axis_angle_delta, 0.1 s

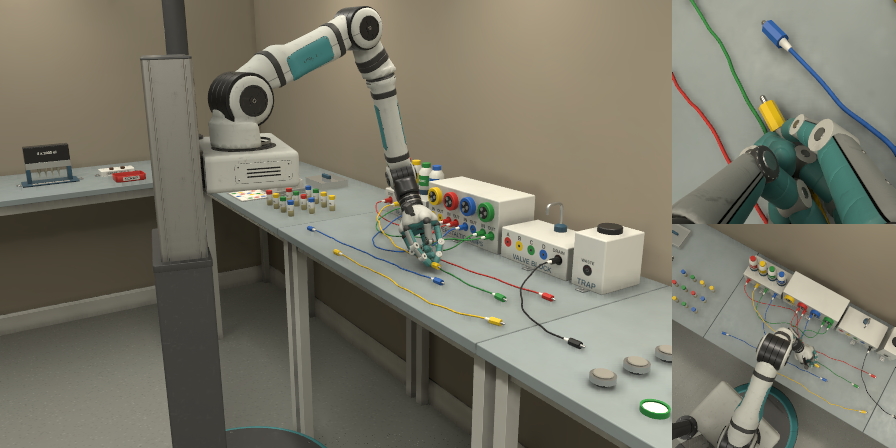R 519 -1 25, 8 -64 -77, -9 76 -64, 20, tips 0 30 92, 9 -2 148, -4 -9 129, 7 -13 111, -9 -2 148. Base. Camera -125 -1477 578, 25 93 -27, 96 -27 -3

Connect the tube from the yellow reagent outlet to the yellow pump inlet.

position: -1.4 -0.1 0.0; rotation: -0.11 0.13 0.99 0.5; gripper: 2.4; thumb: 0.0 -0.2 0.6; index: -0.6 0.1 -0.3; middle: -0.5 -0.2 -0.6; ring: 0.3 -0.2 -0.6; little: 0.6 0.1 -0.3
base: 0.0 0.0 0.0
